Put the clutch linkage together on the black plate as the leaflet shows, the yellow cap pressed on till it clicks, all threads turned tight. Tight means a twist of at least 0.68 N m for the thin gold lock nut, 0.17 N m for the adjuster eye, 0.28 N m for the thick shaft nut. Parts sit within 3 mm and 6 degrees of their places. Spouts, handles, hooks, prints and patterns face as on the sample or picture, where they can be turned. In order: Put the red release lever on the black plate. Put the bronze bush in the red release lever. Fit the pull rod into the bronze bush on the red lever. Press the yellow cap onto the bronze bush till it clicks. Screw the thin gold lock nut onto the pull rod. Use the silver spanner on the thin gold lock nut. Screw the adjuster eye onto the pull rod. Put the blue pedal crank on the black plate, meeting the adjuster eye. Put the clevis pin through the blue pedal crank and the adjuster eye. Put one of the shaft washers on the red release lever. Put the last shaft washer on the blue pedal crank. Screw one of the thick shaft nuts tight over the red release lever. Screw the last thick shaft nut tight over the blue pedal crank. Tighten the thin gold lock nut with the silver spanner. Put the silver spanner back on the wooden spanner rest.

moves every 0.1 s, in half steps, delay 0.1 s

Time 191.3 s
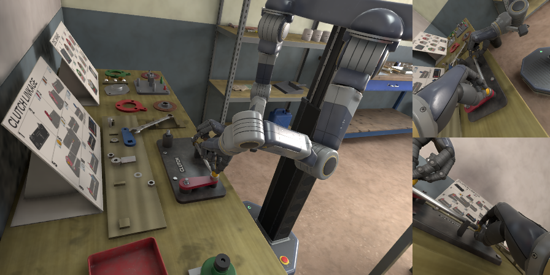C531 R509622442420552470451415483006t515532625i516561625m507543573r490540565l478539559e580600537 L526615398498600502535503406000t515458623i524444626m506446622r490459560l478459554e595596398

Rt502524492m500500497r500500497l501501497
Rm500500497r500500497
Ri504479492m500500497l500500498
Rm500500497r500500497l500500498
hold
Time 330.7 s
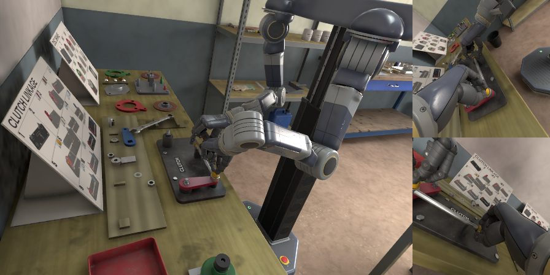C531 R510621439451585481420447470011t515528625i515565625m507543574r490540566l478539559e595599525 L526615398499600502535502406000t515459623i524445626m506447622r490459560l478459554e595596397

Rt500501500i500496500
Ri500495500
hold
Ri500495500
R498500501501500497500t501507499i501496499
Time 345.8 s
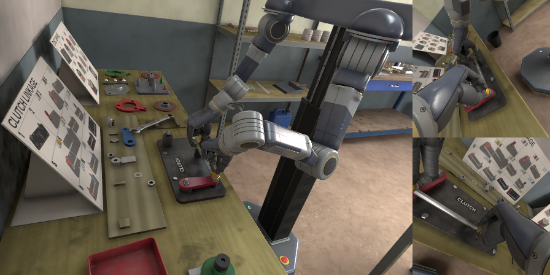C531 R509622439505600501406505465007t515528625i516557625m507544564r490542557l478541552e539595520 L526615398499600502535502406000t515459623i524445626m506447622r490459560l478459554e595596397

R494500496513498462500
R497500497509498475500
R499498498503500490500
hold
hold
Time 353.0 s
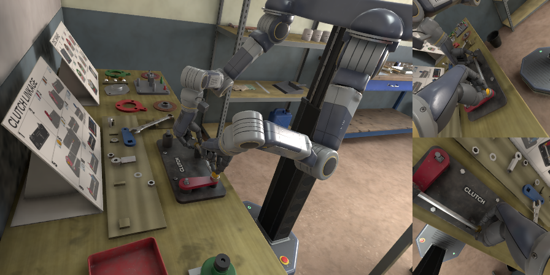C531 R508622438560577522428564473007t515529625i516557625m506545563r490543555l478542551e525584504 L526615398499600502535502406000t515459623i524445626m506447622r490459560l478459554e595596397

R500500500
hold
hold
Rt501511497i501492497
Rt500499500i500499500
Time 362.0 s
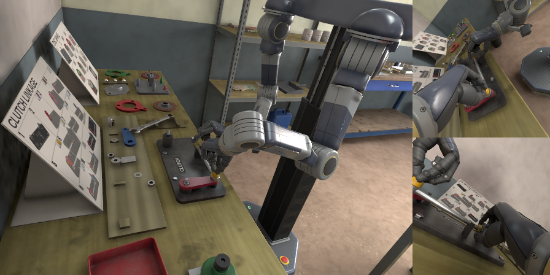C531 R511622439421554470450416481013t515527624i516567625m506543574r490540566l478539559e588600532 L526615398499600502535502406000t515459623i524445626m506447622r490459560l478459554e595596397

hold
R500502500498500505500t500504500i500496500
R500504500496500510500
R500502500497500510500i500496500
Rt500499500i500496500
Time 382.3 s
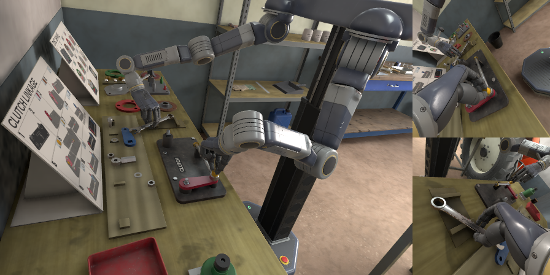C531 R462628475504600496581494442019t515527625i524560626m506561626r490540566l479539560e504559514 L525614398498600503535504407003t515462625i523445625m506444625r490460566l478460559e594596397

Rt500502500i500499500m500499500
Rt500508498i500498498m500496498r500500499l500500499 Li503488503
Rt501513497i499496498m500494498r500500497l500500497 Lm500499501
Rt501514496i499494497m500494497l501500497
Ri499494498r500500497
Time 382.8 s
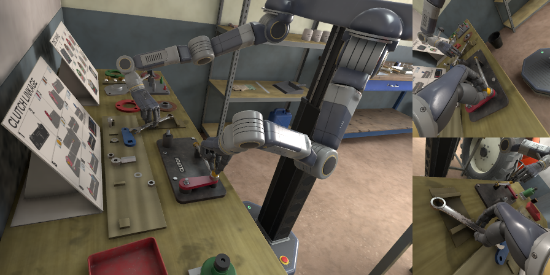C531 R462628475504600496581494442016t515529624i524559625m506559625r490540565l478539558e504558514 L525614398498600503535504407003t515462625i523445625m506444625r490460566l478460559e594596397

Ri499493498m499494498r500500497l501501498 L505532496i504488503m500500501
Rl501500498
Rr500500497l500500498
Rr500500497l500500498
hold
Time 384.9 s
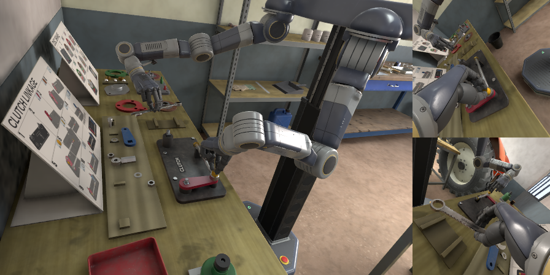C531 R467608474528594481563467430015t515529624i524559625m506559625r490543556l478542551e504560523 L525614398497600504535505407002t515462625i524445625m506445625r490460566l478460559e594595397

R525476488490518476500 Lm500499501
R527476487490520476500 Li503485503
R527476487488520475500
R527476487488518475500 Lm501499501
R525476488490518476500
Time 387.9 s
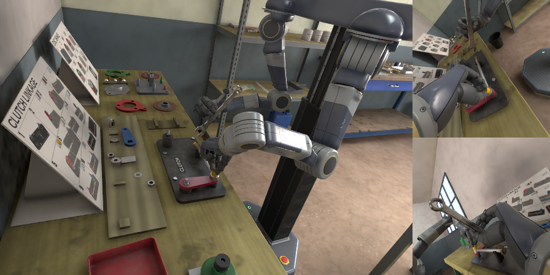C531 R523598451533498406422443474015t515529624i523558625m506559625r490543556l478542551e598597513 L525614398497600504535505407003t515462625i524444624m506445625r490460566l478460559e594596397

R511518480499502498500
R508514484499502498500 Lm500497503
R504508490 Li504485505
R500504494501500497500
hold
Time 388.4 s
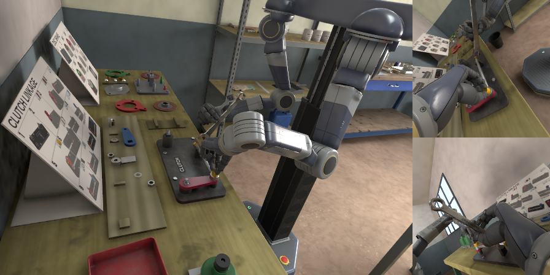C531 R525601448531496405421444476015t515529624i523558625m506559625r490543556l478542551e600596512 L525614398497600504535505407002t515462625i524445625m506445625r490460566l478460559e594596397

Li505485504
Lm500497502
Li505485503
hold
R494502496
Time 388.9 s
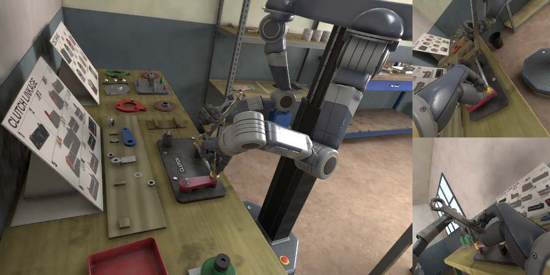C531 R525601448531496405420444476015t515529624i523558625m506559625r490543556l478542551e600596512 L525614398497600504536505407003t515462625i524444626m506444626r490460566l478460559e594596397

R494504496 Li504485502m500497501
Rt503514496i499496499
Lm500497501
hold
hold
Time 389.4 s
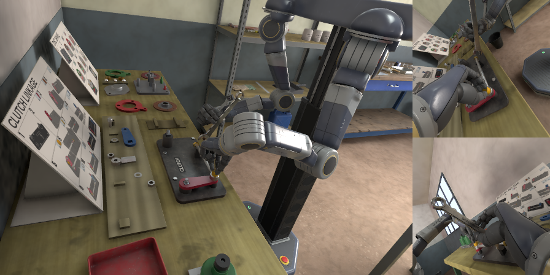C531 R525601448531496405420444476015t516529624i523559625m506559625r490543556l478542551e599597512 L525614398497600504536505407003t515462625i524444625m506444625r490460566l478460559e594596397

R496502495
R495504493501502502500
R493506492503502501500 Li504486504
R492508490503502501500
R492508490
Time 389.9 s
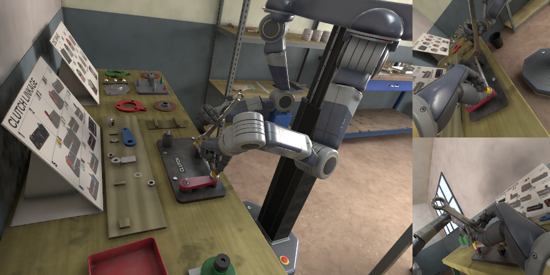C531 R524602447530498405421444476015t516529624i523559625m506559625r490543556l478542551e599597512 L525614398497600504536505407003t515462625i524444625m506444625r490460566l478460559e594596397

R491508493 Lm501498503
R491506495
R493506494
R496504495502500499500
hold
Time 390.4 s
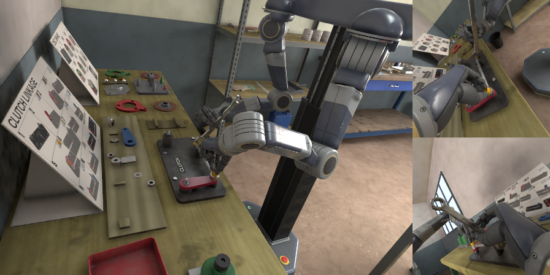C531 R522604447530498405421444476015t515530624i523559625m506559625r490543556l478542551e597598513 L525614398497600504535505407003t515462625i524444625m507444625r490460566l478460559e594596397

Li503486505m500497503
hold
Li502487504
hold
R496502495
R495504493 Li503486502m500497501
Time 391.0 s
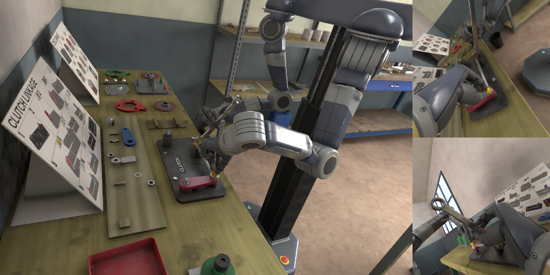C531 R523604447530498405421444476015t515530624i523559625m506559625r490543556l478542551e597598513 L525614398497600504535505407003t515462625i523445626m506444626r490460566l478460559e594596397

R493506494
R489508494
R488508492
R489508494 Lm501497502
R491508493t501514496m500494497
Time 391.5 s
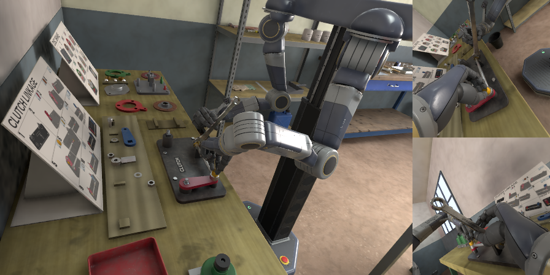C531 R521605446530498405421444476015t515530624i523559625m506559625r490543556l478542551e594599514 L525614398497600504535505407003t515462625i524444625m506444625r490460566l478460559e594596397

hold
hold
R496500495501500497500
R491498495503500490500
R488494492506500482500
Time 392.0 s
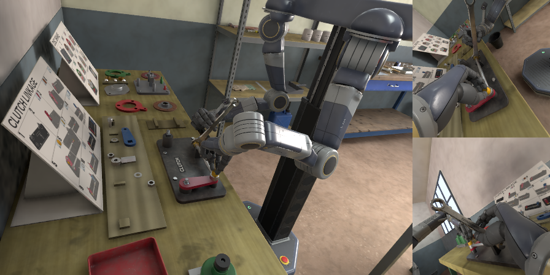C531 R520606445530498405421444476015t515530624i523559625m507559625r490543556l478542551e594599514 L525614398497600504535505407003t515462625i524444625m506444625r490460566l478460559e594596397

R485492491509500479500 Li503487504
R485492491509500481500
R489496494505502487500
Ri500497499
R494500496
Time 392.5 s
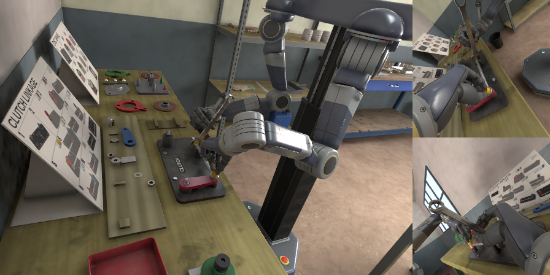C531 R518604444530500405413459473015t514529624i523558625m507559624r490543556l478542551e596598514 L525614398497600504536505407003t515462625i523444626m507444625r490460566l478460559e594596397

Li504487503m500497502
hold
R491498495503500497500
R489498494503500492500t504516495i500498499m499495498
R487498495503500490500
R487496495503502490500
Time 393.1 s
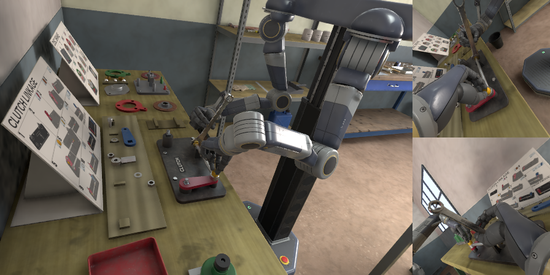C531 R517604444530500405412462473015t514528624i523558625m507558624r490543556l478542551e596598514 L525614398497600504536505407003t515462625i524444626m506444625r490460566l478460559e594596397

R489498494504502494500
Li504486503
hold
hold
R490500496500500496500
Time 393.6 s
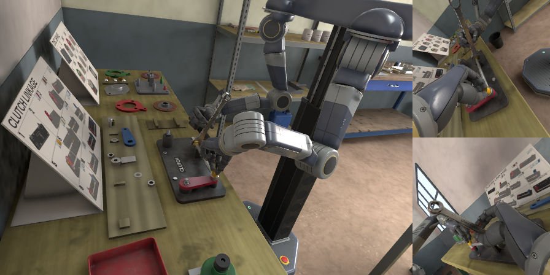C531 R516603444530500404410466472015t514528624i524558625m506558624r490543556l478542551e596598514 L525614398497600504536505407003t515462625i524444625m506444625r490460566l478460559e594596397

R489498494501500493500
R487498495503502492500
R487498495503502492500m500496499 Lm499496502
R489498494502502495500
hold
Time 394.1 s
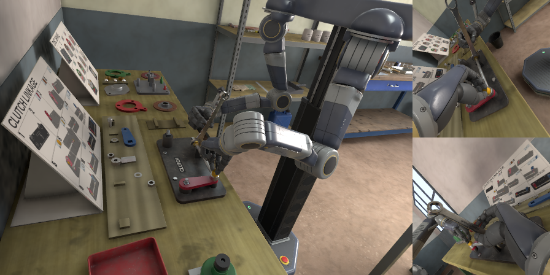C531 R515603443530500405408472471015t514528624i524557625m506558624r490543556l478542551e596598515 L525614398497600504536505407003t515462625i524444625m506444625r490460566l478460559e594596397

R492500497t504517496 Lm500496502
hold
R491500495501500497500
R490500496 Lm501496502
R489500494502502495500 Li505486504
R487498495501502493500
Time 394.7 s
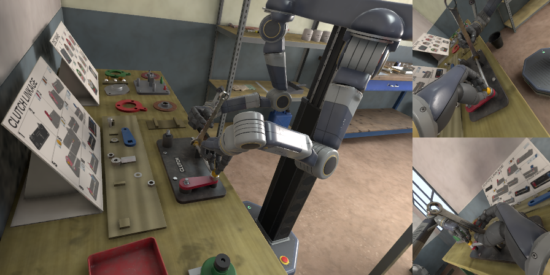C531 R515603443530501405408475471016t514527625i524557624m506558625r490543556l478542551e596598515 L525614398497600504536505407003t515462625i524444625m506444625r490460566l478460559e594596397

R487498495502502495500
Li504486503
R491500495501500497500
hold
hold
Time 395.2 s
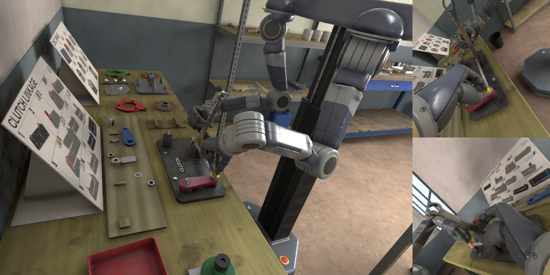C531 R514603443530501405407478470016t514527625i523557624m506557624r490543556l478542551e596598515 L525614398497600504536505407003t515462625i524444626m506443626r490460566l478460559e594596397

R490500496501502497500t505517495 Lm500498501
hold
R487498495502502495500i499497499
R487498495502502495500
hold
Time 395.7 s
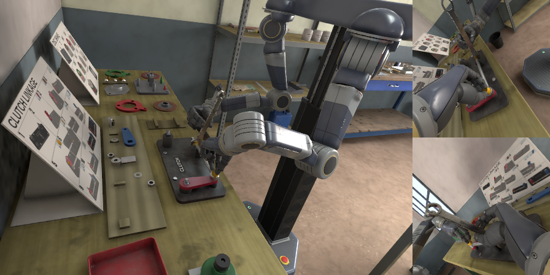C531 R514602443530501405406480471016t514526625i523556624m506557624r490543556l478542551e596598515 L525614398497600504536505407003t515462625i524444625m506443626r490460566l478460559e594596397

hold
R492500497499502503500 Li503486503m500498501
R497502499497502508500m500498499 Lm500499501
R500504500495500513500
R504504500493500516500
R506504500495500515500 Lm501499501
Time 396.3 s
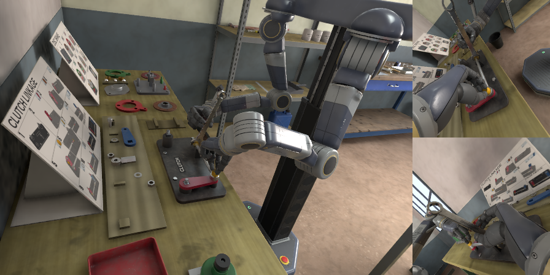C531 R515603443530500405408473471015t515528624i523557624m506558625r490543556l478542551e596598515 L525614398497600504536505407003t515462625i524444625m506444625r490460566l478460559e594596397

R506502500496500512500i499495499
R506496498t504515496i499494498m499495498
R506494498
Li503485504m500499502
hold
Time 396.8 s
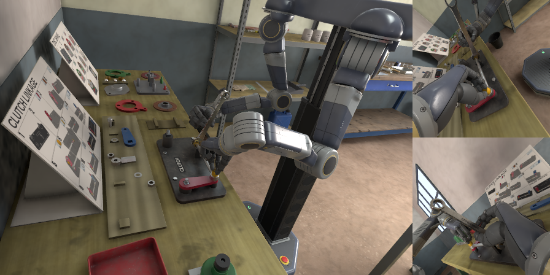C531 R516602444529500404410466472015t516529624i523559625m506559625r490543556l478542551e597598514 L525614398497600504535505407003t515462625i524444625m507444625r490460566l478460559e594596397

R498500496
Li504485504
hold
R498500496
R501496497 Li504485504
R504492498t502514496
R506488500
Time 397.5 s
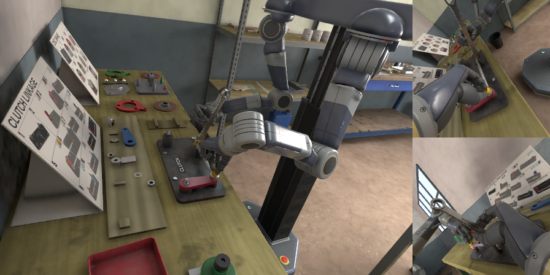C531 R517601444529500404410466472015t516529624i523559625m506559625r490543556l478542551e598597514 L525614398497600504535505407003t515462625i524445625m507444625r490460566l478460559e594596397

R508486499
R508486499
R506490498
R501494497
hold
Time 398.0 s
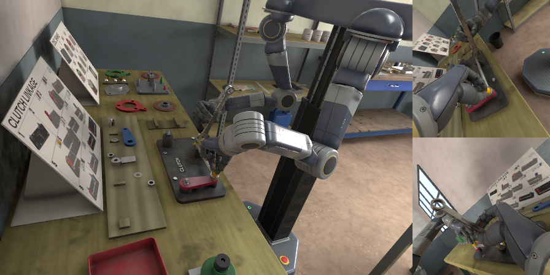C531 R520598445529500404410466472015t515529624i523559625m506559625r490543556l478542551e601596513 L525614398497600504535505407003t515462625i524445626m507444626r490460566l478460559e594596397

Lm499499501
hold
hold
R495498498 L505546496i504484503
R490492502501498502500i499492497m500496498 L505544496
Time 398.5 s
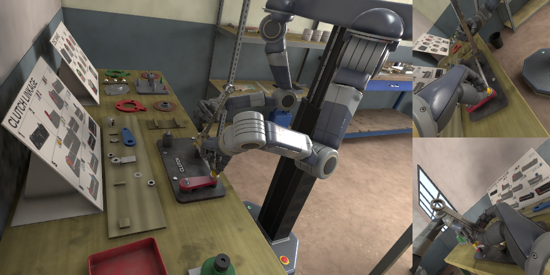C531 R520597446530500404410466472015t515529624i523559625m506559625r490543556l478542551e601596513 L525614398497600504535505407003t515462625i523445626m506444626r490460566l478460559e594596397

R482486509502498504500 L505542496m500498501
R478480515502498504500 L505540496
R473476520502496506500 L503536497m501499501
R470476523506492508500 L504534498
R469482524507490512500 L504534498i504486503
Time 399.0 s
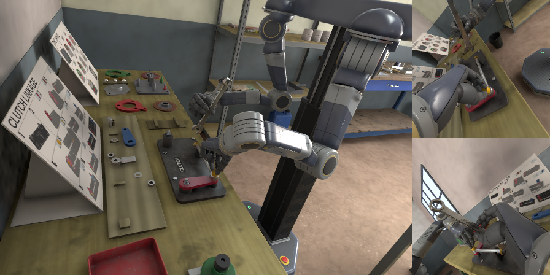C531 R514592451533504406413462468015t515529624i523558625m506559625r490543556l478542551e594599516 L525614397498600504536504407004t515462625i524443626m506443626r490460566l478460559e594596397

R469488524509488516500 L504532498
R469494524510486520500 Lm500501501
R468496522514484523500 Li503487503
R468498522514484523500 Lm500501500
R468498522514484523500
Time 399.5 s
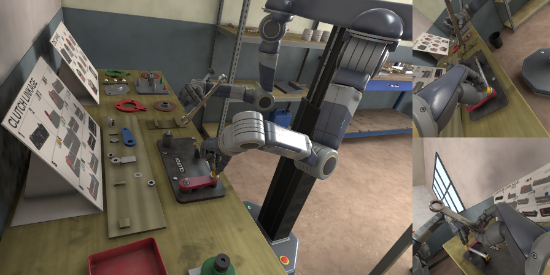C531 R506590458544521412427451452015t515529624i523558625m506559625r490543556l478542551e576602522 L525614397498600504536504407004t515462625i524443626m507443626r490460566l478460559e594596397

R470498521514484523500 Li503487503m500502500
R470498523514484523500 Li503488503
R470498523514484524500
R470498521514482524500
R472498520514482523500t502513497m500496499
